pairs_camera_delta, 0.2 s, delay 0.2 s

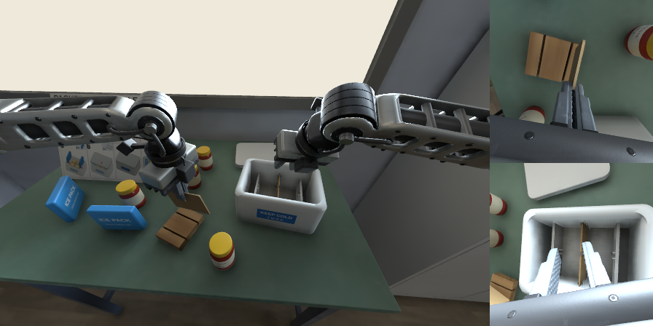R 102 4 412, -16 33 93, 99 10 14, 30. L -154 76 402, -6 73 69, 38 -62 69, 2. Base. Camera 438, 0 -77 -64

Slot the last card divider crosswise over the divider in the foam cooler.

R: position x=+5 y=-12 z=-8 rotation rx=+9.4 ry=-13.7 rz=-1.9 | L: position x=+24 y=-28 z=-14 rotation rx=-4.3 ry=+8.5 rz=-13.7 grip=-2 | base forward=+0 left=+0 turn_left=+0.0
